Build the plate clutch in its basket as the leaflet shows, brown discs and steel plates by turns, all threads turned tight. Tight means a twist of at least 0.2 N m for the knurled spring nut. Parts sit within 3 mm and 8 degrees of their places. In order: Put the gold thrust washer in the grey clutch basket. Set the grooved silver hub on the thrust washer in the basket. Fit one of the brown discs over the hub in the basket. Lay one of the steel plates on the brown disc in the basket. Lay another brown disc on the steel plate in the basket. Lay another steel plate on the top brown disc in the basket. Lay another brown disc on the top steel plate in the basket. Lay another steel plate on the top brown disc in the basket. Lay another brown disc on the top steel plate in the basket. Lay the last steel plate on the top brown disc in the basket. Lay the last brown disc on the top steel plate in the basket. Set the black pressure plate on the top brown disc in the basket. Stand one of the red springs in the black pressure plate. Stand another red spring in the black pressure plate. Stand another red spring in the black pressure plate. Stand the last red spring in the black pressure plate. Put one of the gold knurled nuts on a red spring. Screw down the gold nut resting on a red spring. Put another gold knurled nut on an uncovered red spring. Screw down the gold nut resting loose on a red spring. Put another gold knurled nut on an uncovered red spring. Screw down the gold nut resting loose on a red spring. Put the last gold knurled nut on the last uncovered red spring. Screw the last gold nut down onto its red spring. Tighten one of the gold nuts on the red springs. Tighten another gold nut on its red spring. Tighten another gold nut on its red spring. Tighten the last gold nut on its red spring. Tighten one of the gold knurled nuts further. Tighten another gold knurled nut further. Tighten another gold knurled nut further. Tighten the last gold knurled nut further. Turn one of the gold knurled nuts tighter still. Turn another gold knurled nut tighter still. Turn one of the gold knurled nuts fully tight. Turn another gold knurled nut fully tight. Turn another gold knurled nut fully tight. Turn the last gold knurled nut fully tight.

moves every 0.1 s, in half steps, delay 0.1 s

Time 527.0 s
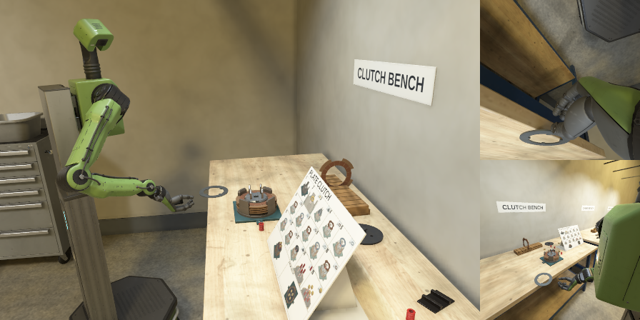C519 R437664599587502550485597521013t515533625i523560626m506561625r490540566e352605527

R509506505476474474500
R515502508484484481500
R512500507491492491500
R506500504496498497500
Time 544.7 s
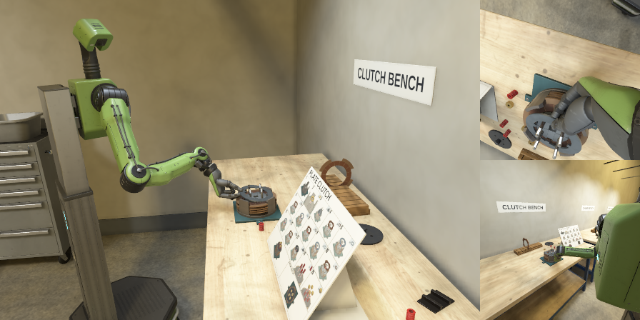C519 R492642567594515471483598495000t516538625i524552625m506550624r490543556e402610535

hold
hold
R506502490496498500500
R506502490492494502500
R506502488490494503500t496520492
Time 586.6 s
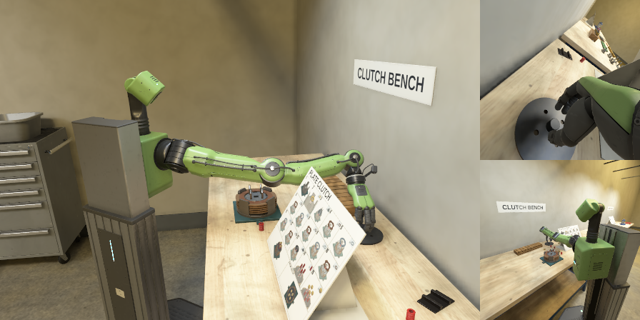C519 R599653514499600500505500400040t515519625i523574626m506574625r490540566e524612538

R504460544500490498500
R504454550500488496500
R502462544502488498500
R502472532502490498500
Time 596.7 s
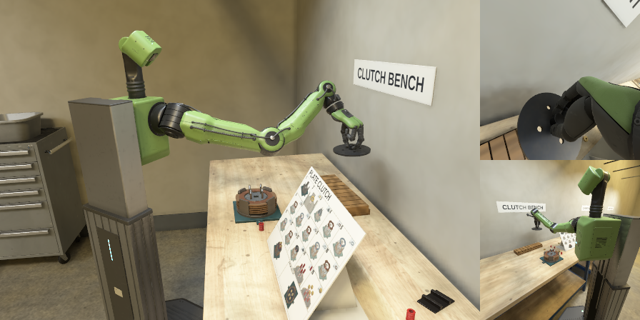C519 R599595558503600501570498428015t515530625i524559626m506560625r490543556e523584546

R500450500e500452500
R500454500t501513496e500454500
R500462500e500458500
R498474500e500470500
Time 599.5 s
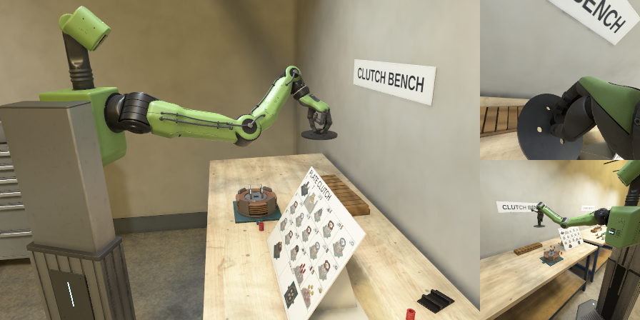C519 R569581561503600502588498452014t515530624i524559626m506560625r490543556e501571531

B449500496
B460500497
B474500498
hold
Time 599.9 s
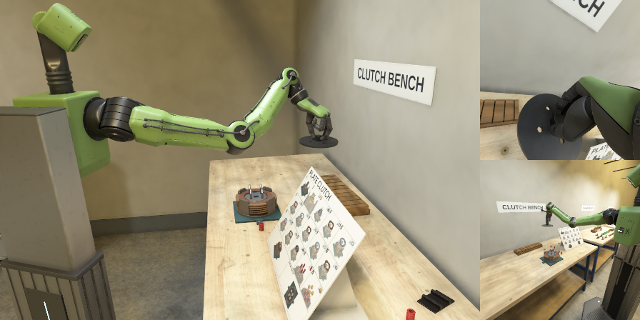C519 R564581539503600502587498451015t515530624i524560626m507561626r490543556e495571509

hold
hold
hold
hold
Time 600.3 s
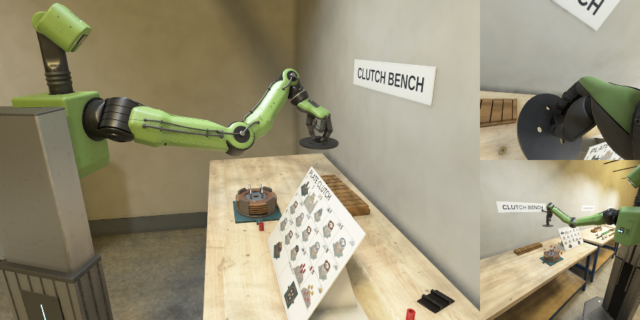C519 R565582540503600501587498451015t515530624i524560626m507561626r490543556e494571506

hold
hold
hold
hold
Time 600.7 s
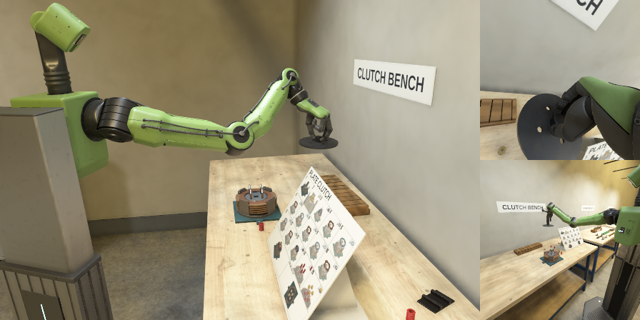C519 R564582539503600502587498451015t515530624i524560626m507561626r490543556e494571506

hold
hold
R485512513497496497500
R469530530491490494500
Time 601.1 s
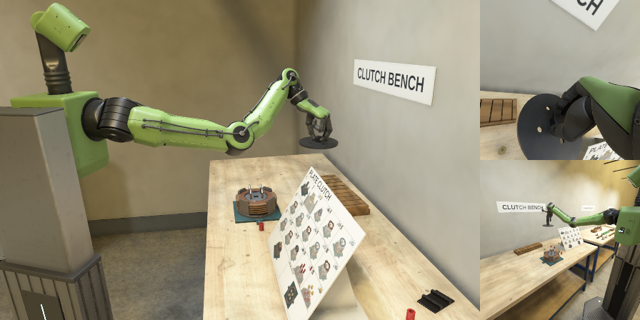C519 R564582539503600502587498451015t515530624i524560626m507561626r490543556e494571506

R449548544488484491500
R436558547488480491500
R428564545490478491500
R425564542493476494500
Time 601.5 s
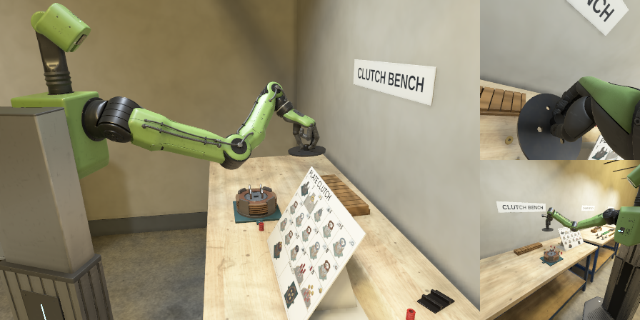C519 R553593548510599494592489463015t515530624i524560626m507561626r490543556e491581504

R421564539495476497500
R419564539498476500500
R419560539501478502500
R417558538503478503500
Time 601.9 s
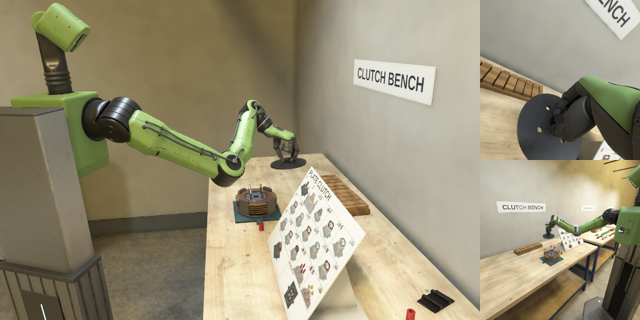C519 R537607555514599493597485480015t515530624i524560626m507561626r490543556e486593501

R416556536505478505500
R416556534506480508500
R419552533506482510500
R423550530506484512500
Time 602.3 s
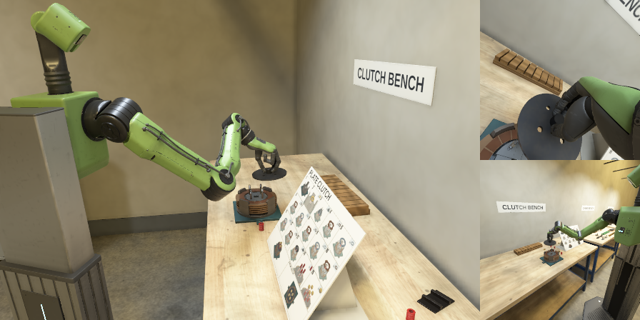C519 R520619562511599499599489494015t515530624i524560626m507561626r490543556e478604498

R441542523504488509500
R462532514503492507500
R480516506501496504500
hold
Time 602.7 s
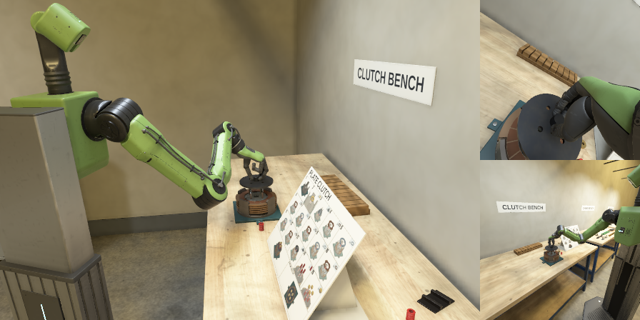C519 R509627566505600502600495502015t515530624i524560626m507561626r490543556e471611498

hold
R500498502
Rt503513496i498490496
R500502500
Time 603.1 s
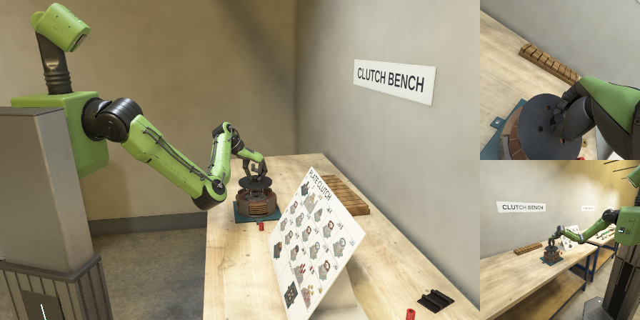C519 R509627566504600502600496502015t515530624i524560626m507561626r490543556e471611498

R500508500
R499510498
R499510498
R499510498
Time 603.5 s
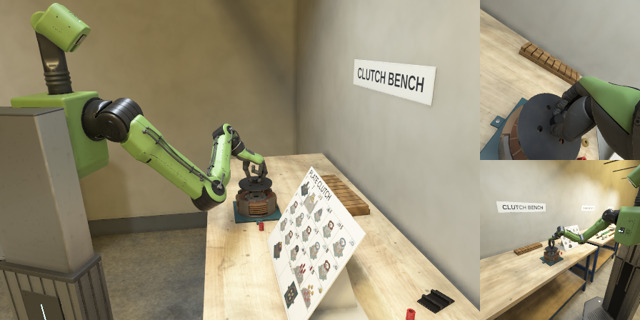C519 R509629566504600502600496502015t516530624i524559626m507560626r490543556e470612498

R500510500
R500508502
R500508502500498500500
R498508501
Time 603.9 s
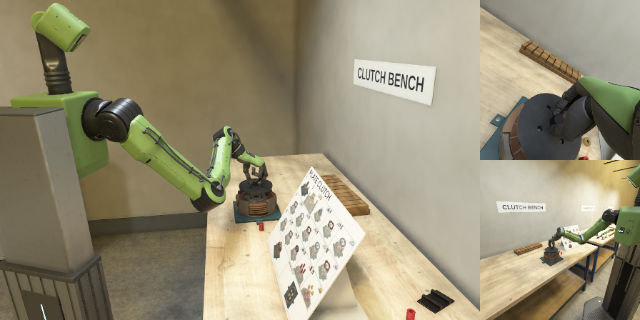C519 R509632566504600502600496502015t516530624i524559626m507560625r490543556e470612497

R498506500500500500500
hold
hold
hold
hold
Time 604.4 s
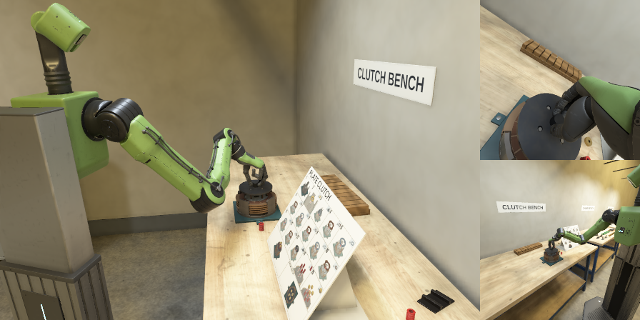C519 R509633566503600502600497503015t516530624i524559626m507560625r490543556e469613496

hold
R500498502500500500500
hold
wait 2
R498500501i498491497m499495497
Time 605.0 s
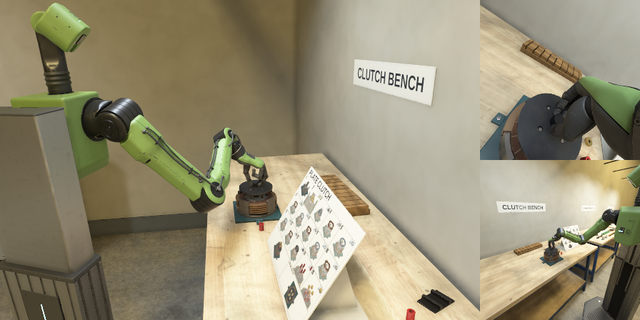C519 R509633566503600502600497503015t515530624i524559626m507560625r490543556e469613496

R498506502
R498510502
R500510500500500500500
R500510500
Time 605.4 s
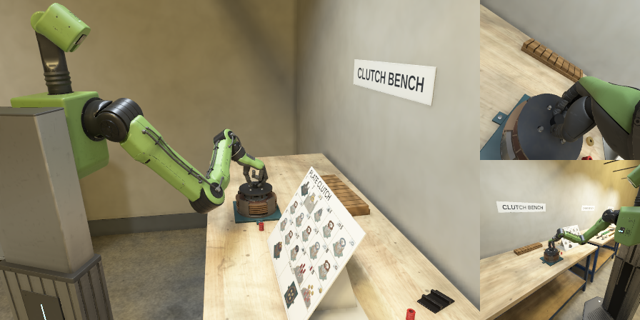C519 R509634567503600503600497503015t515530624i524559626m506560625r490543556e469613496

R498510500500500500500
R498510500
R498512500500500500500
R500498500
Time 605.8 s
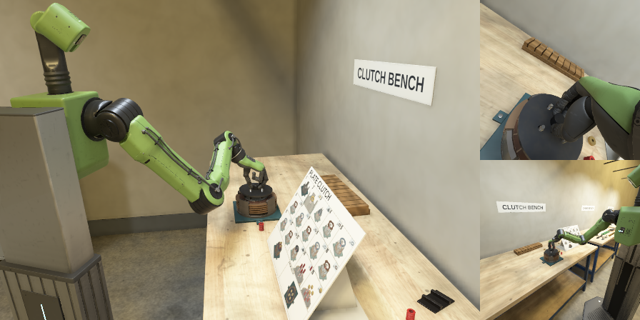C519 R509636566503600503600497503014t516531624i524560626m506561625r490543556e469614495

R500498500
hold
hold
hold
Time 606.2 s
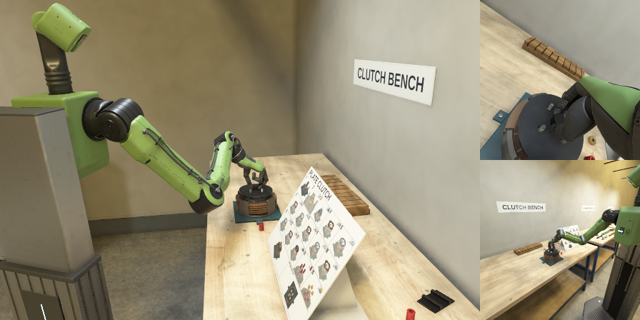C519 R509636567502600503600498503014t516531624i524560626m506561625r490543556e468614496

hold
hold
hold
hold
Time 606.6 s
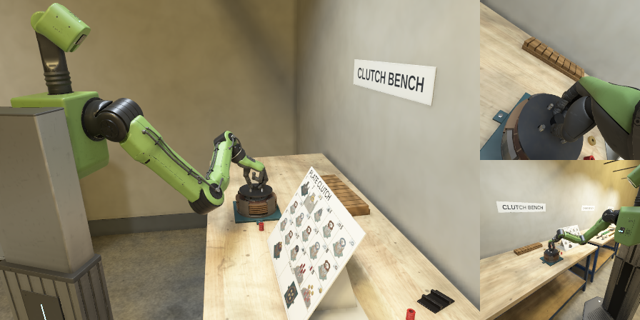C519 R509636567502600503600497503014t516531624i524560626m506561625r490543556e469614496

hold
R500500500t501512497i498489496m500495498
R500502500
R500504500
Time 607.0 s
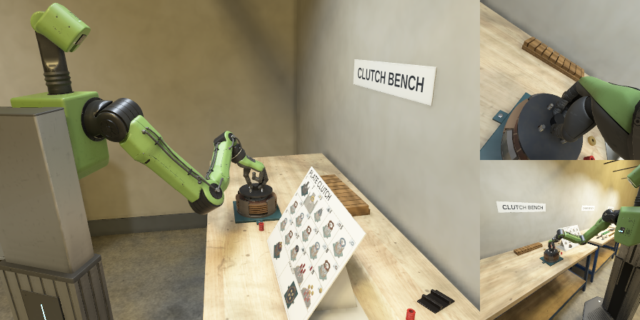C519 R509636566503600503600497503015t515530624i524560626m506560625r490543556e469614495

R498502500
R498502500
R498502500
R500504500500500500500
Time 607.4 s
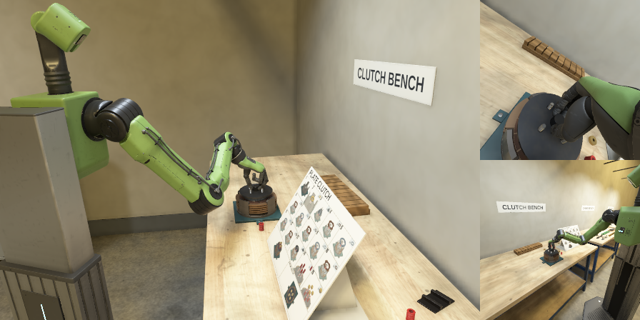C519 R509637566502600503600497503015t515530624i524559626m506560625r490543556e468614495

R500504500
R500504500
R498504500
hold
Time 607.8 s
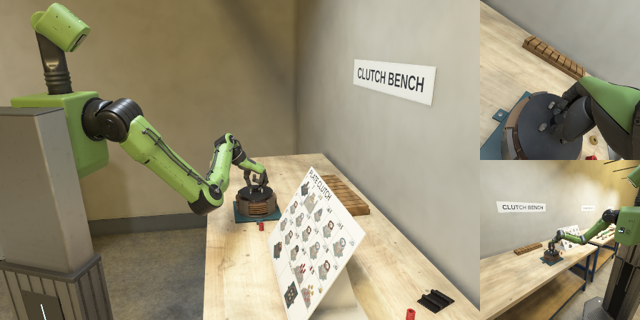C519 R509638566502600503600498503015t515530624i524559626m506560625r490543556e468614495

R500502500500500500500
R500500500
hold
hold
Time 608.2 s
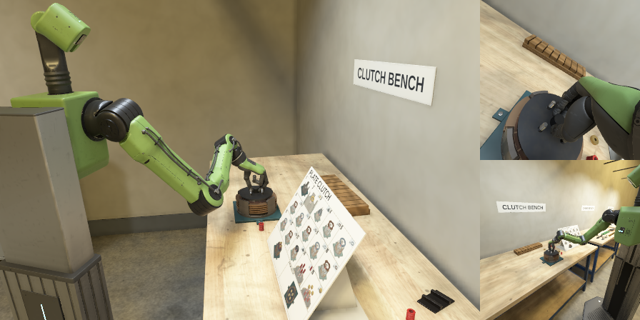C519 R509639566502600503600498503015t515530624i524559626m506560625r490543556e468614495

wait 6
Rt502514496i498491497m500496499
hold
hold
hold
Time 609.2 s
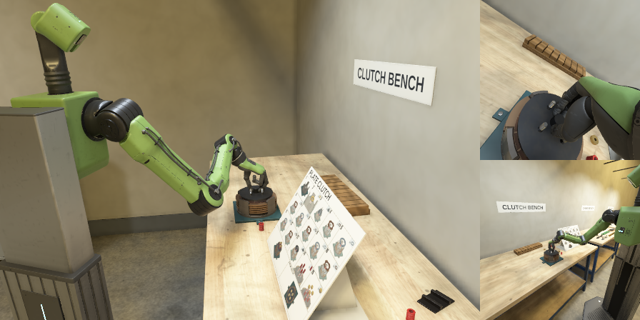C519 R509639566502600503600498503015t515530624i523559626m506560625r490543556e468614495

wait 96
R498500500
R498504500
R500508500
R500510500
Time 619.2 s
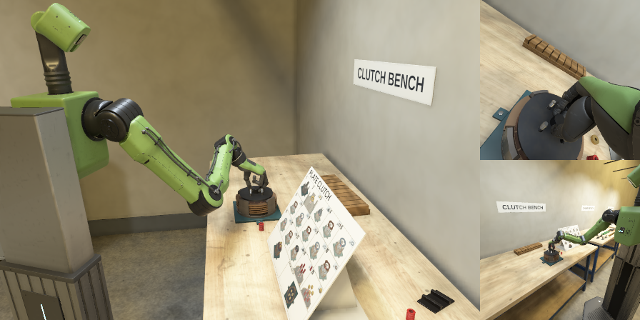C519 R509640566502600503600498503015t515530624i523559626m506560625r490543556e468614494

R500510500500500500500
hold
R498500501500500500500
hold
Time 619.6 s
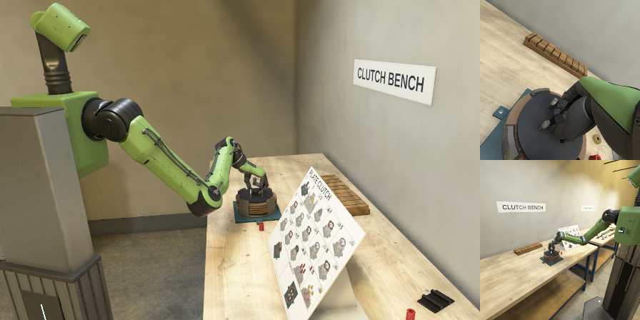C519 R510642566502600503600498503015t515530624i523559626m506560625r490543556e467615494

hold
R500500500t501510498i499494498m500497499
Rt500503500i500498500m500499500
Rt500499500i500501500m500501500
Rt500498500i500502500m500503500
Rt500497500i499503500m500504500
Rt500496500i499505500m500505500
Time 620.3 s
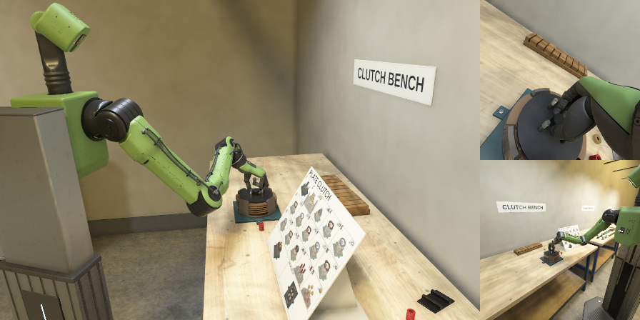C519 R510642566502600503600498503018t515528625i524561626m506562625r490543556e467615494

Ri500506500m500504500r500498505
Rt500500499i501504499r500497506
Rr500498506
Rt500501500r500500505
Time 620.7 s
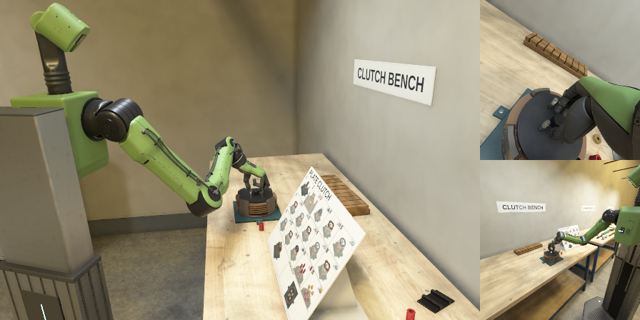C519 R510642566501600503600498503027t515525625i523567626m506567625r490541560e467615494

R498494500
R498478501r500500503
R498460501499500498500
R498450500499502498500
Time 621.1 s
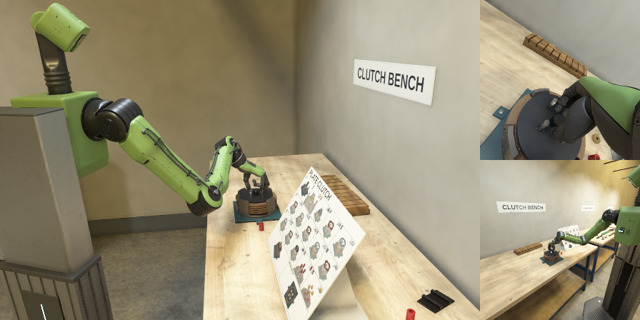C519 R509640566502600503600498503027t515526624i524567625m506567625r490540565e468614494

R498448500499502498500
R498454500
R498464500499500498500
R498480500
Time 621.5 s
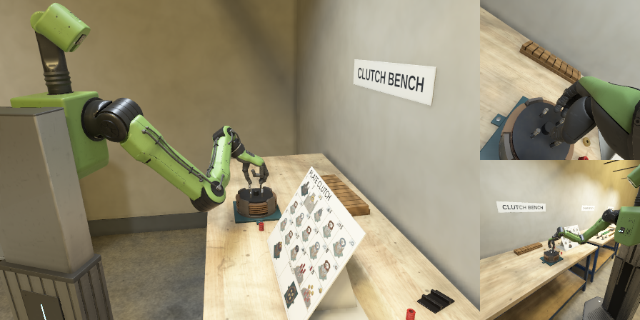C519 R509630566504600502600496502026t515526625i524567625m506567625r490540566e470612497

hold
R500500500
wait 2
R502500499500502500500m500501500
R523496489499508498500t500497500i500503500m500504500
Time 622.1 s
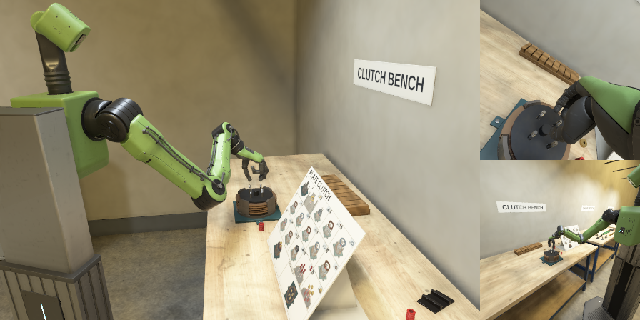C519 R509627566504600502600496502026t515526625i524567625m506567625r490540566e471611498

R546494478497516495500
R572492465496526493500
R588494455496534493500
R596502448495538495500
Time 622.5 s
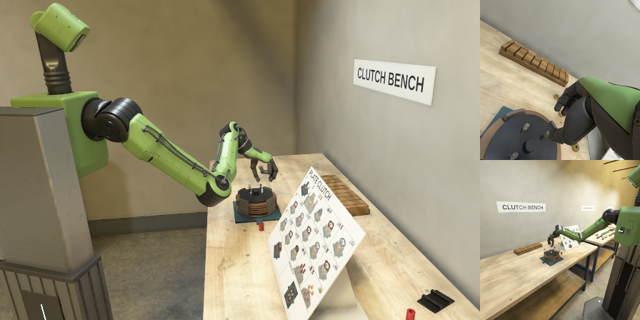C519 R520626561508600499599492488033t515523625i524570625m506571625r490540566e475608497

R597512444495540497500
R595520442496540499500
R594526442498538501500
R590532441500538502500
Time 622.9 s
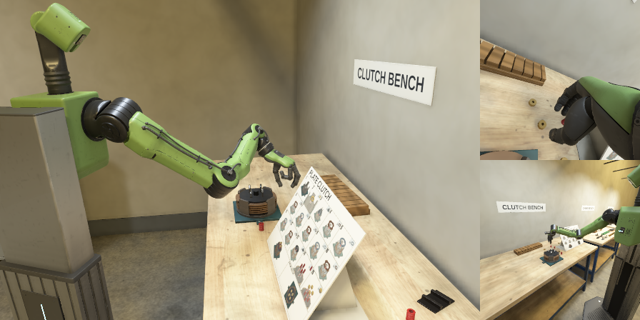C519 R540629549507599493592490461033t515523625i524570625m506571625r490540566e481601497

R589536436501538504500
R588538432503536505500
R584536429507536504500
R576534429510534502500
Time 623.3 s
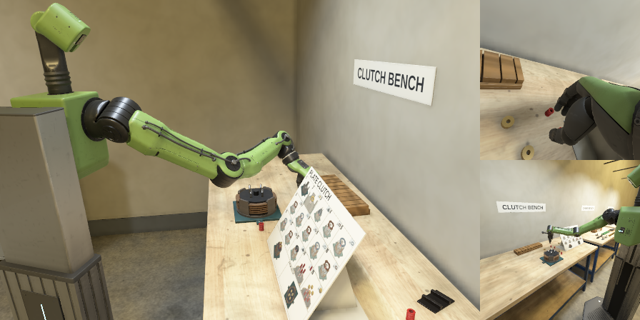C519 R559637536502600493578494438033t515523625i524570625m506571625r490540566e485594501

R562534434512526501500
R539542458508510500500
R516552483504494499500
R502554500500486498500
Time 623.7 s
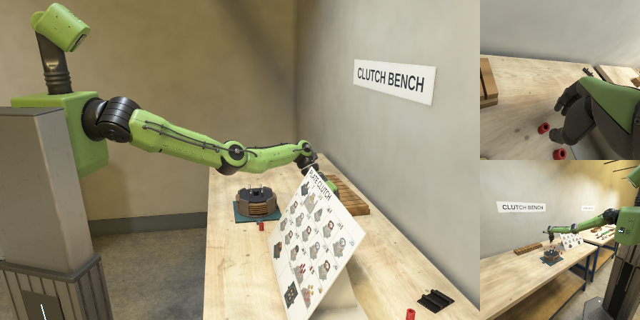C519 R570645525499600500569500427033t515523625i524570625m506571625r490540566e488586506

R498544502500488498500
R500526502500492498500
R500510500
hold
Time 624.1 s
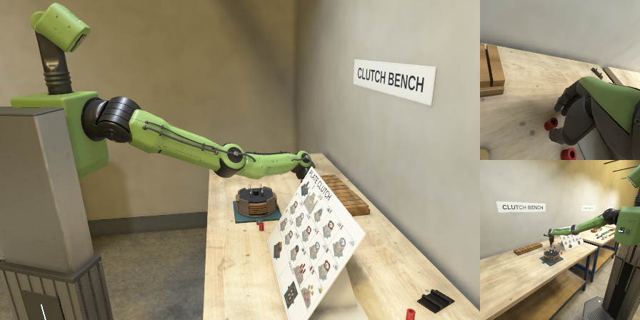C519 R570653525500600500574500433033t515523625i524570625m506571625r490540566e487588507

hold
R500510502500496500500
R500522500500492500500
R498526500500490500500
R498522500500492500500
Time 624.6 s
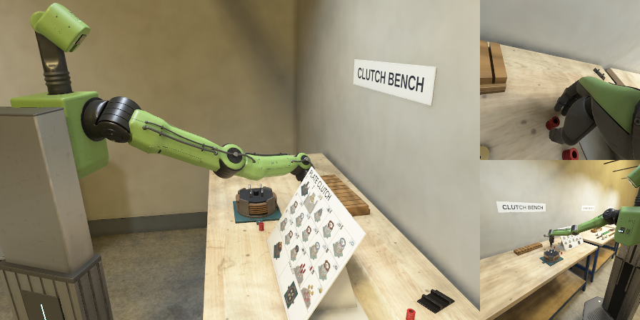C519 R570655525500600500576500435033t515523625i524570625m506571625r490540566e487589507

R500514500
R500504498500498500500
hold
R500498500t500506500i500496500m500496500
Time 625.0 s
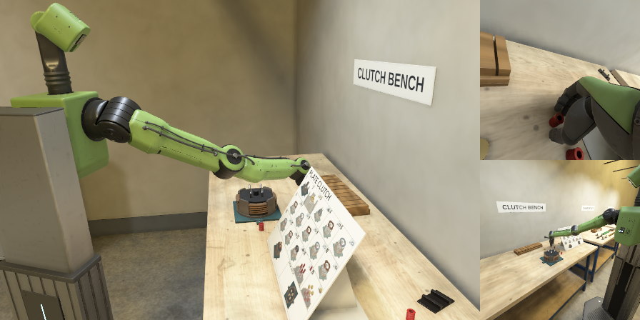C519 R570658525500600500578500438033t515523625i524570625m506571625r490540566e486590507

Ri500495500m500495500
Rt500506500i500495500m500495500
Rt500505500i500495500m500495500
Rt500505500i500495500m500495500
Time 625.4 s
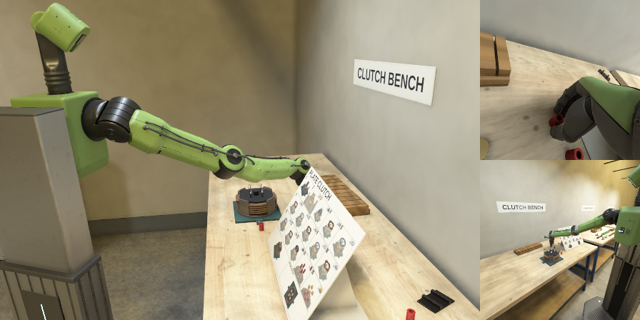C519 R570658525500600500578500438023t515529625i524566625m506566625r490540566e486590507

Rt500505500i500495500m500495500
Rt500505500i500495500m500495500
Rt500500499i499500500m500495500
Rm500495500
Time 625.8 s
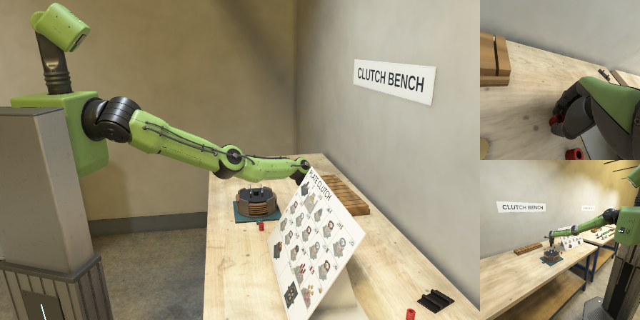C519 R570658525500600500578500438013t515533625i524561626m506560626r490540566e486590507

Rt501506499i499496499m500499499
Rt501512497i500494498m500498498r500500498
Rt501511498i500495499m500499499r500500497
Ri499495499m500497499r500500497
